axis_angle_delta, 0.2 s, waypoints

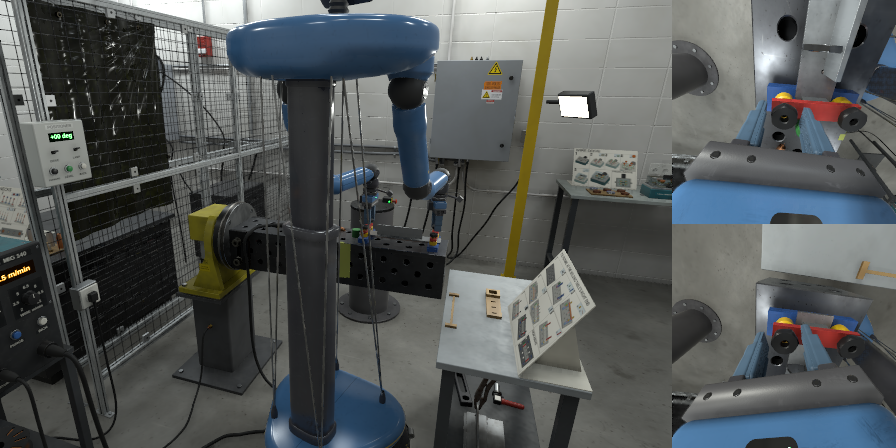R 562 -190 224, 0 0 -100, -85 -53 0, 47. L 488 103 223, 0 0 -100, -99 -15 0, 47. Base. Camera -1107 -709 791, 81 50 -31, 53 -85 1

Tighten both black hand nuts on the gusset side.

right position: -0.1 0.0 0.0; rotation: 0.00 0.00 -1.00 6.7; gripper: 0.7
left position: 0.0 -0.1 0.0; rotation: 0.00 0.00 -1.00 6.7; gripper: 0.7
base: 0.0 0.0 0.0
